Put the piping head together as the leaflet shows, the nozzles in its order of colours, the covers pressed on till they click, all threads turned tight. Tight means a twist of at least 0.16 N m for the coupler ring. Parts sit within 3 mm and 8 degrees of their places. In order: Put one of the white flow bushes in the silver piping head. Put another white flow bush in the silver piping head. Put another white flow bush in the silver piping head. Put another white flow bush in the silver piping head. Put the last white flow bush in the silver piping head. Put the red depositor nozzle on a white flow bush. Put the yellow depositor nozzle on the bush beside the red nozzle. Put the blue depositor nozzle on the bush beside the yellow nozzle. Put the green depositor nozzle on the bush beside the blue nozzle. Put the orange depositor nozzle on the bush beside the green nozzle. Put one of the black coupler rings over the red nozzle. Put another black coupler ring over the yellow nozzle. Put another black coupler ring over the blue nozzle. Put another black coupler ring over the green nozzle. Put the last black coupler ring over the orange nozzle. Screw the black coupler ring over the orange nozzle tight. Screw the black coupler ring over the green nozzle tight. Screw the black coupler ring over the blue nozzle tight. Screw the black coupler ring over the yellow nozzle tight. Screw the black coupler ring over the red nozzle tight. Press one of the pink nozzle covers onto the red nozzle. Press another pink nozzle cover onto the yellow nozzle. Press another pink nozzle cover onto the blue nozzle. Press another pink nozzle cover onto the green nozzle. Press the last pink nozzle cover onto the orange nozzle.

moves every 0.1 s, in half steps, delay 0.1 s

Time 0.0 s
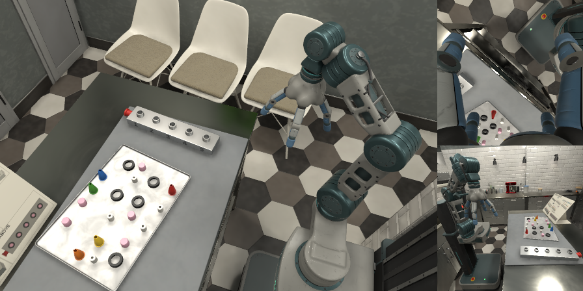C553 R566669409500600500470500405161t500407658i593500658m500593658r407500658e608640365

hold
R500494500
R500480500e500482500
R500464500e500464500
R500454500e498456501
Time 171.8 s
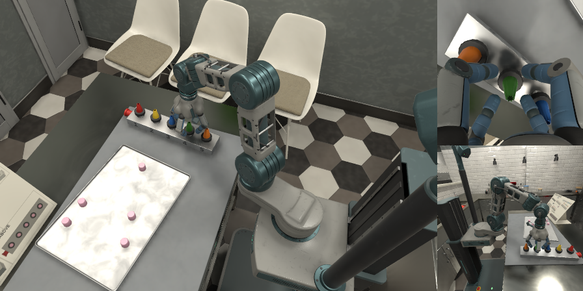C553 R485726448500600500408500538054t500463657i536500657m500537657r464500657e529629400

R500500500500390500500
R500500500500388500500
R500500500500388500500
R500498500500390500500
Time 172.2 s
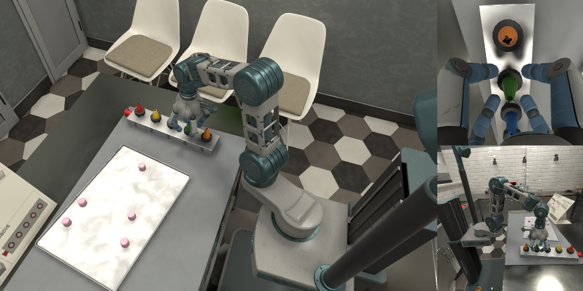C553 R485726448500600500410500457054t500463657i536500657m500537657r464500657e532629403

R500500500500390500500
R500510500500390500500
R500516500500390500500
R500512500500396500500
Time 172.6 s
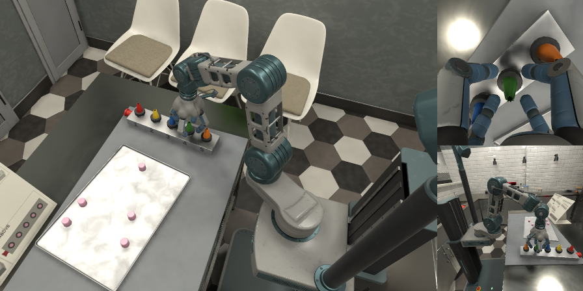C553 R485727448500600500472500404054t500463657i536500657m500537657r464500657e534629406

R500504500501408502500t500505500i495500500m500496500r504500500
R500502500501444502500
Rt500505500m500496500r504500500
R500502500500504500500t500505500i495500500m500496500r504500500
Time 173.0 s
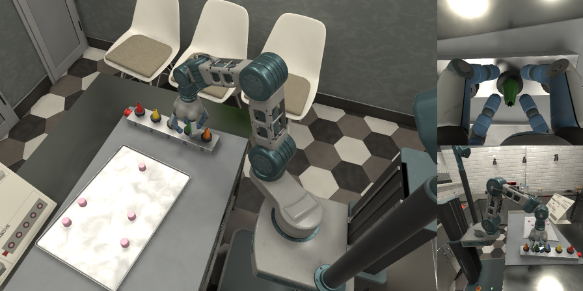C553 R485728448500600500535500406048t500467657i533500657m500534657r467500657e535630408

R500500500500516500500t500505500i495500500m500496500r504500500
R500500500500530500500t500505500m500496500r504500500
R499500498500546500500t500499500i495500500m500496500r505500500
R501500497500574500500i501500500m500496500r499500500
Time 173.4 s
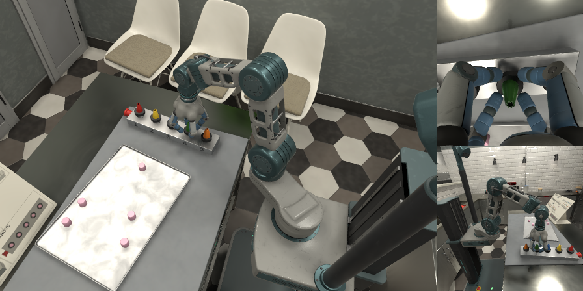C553 R485729448500600500524500403040t500472658i529500658m500530657r470500657e535630408

R502500499500598500500t500504499i496500499m500497499r503500499
R500500500500608500500t500507498i493500497m500495498r507500497
R498500501500610500500
R500500500499610498500m500495498
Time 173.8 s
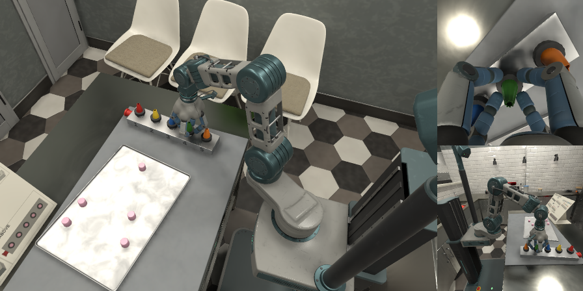C553 R485729448500600500459500409035t500473657i527500657m500527657r472500657e533630406

R500500500500610500500i494500498
R500502500500610500500
R500500500500610500500
R500500500500610500500
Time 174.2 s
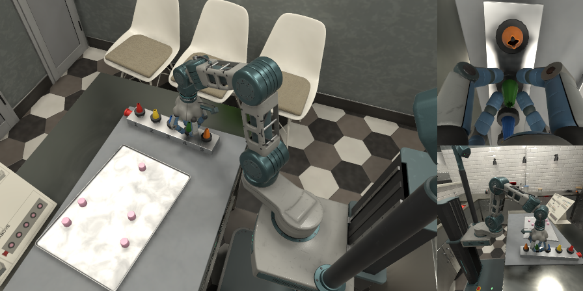C553 R485729448500600500405500469035t500473657i526500657m500527657r472500657e530629403

R501500502500610500500
R501500502500610500500
R501500502500610500500
R500500500500610500500
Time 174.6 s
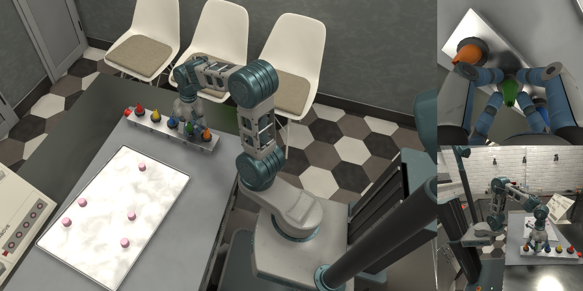C553 R485729448500600500413500549035t500473657i526500657m500527657r473500657e528630400

R500500500500610500500
R503500501500610500500
R503500501500610500500
R502500499500610500500
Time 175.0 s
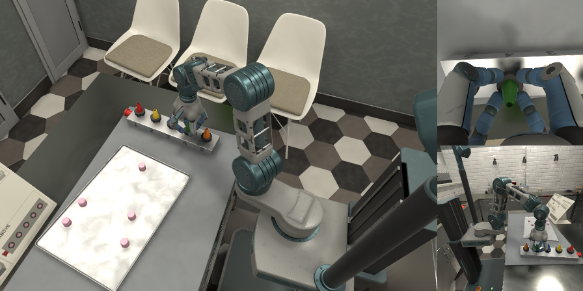C553 R485729448500600500477500597035t500473657i526500657m500527657r473500657e525630398

R502500499500610500500
R502500499500610500500i494501498r505501499
R502500499500610500500i494501498r505501499
R502500499500610500500i494501498r505501499
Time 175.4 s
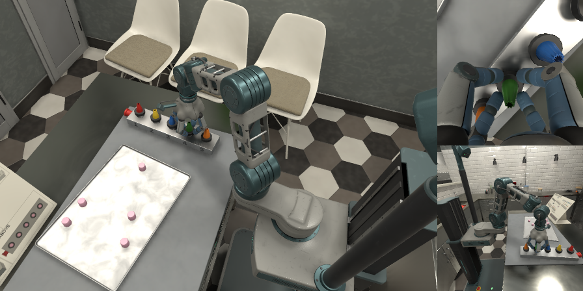C553 R485729448500600500548500588035t500473657i526500657m500527657r473500657e523631396

R502500499500610500500i494501497r505501498
R502502499500604500500i494501497r505501498
R502502499500590500500i494501497r505501498
R502500499500554500500i494501498r505501498
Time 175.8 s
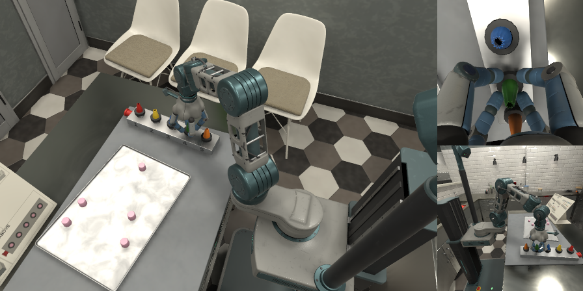C553 R485729448500600500599500515035t500473657i526500657m500527657r473500657e521631394

R502500499500520500500i494501498r505501498
Ri494501498r505501498
Ri494501498r505501498
R500498500499494498500t500503499i495501499m500496499r504501499
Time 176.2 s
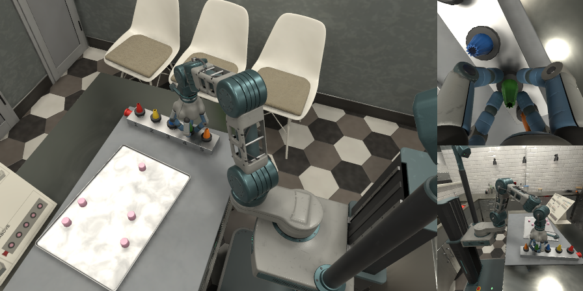C553 R485729448500600500599500490035t500473657i526500657m500527657r473500657e521632394

R500488500499476498500t500501500i498500500m500499500r501500500
R502480499500454500500t500499500i501500500m500501500r499500500
R502484499500424500500t500496500i504500500m500504500r496500500
R499494498500398500500t500490500i510500500m500509500r491500500
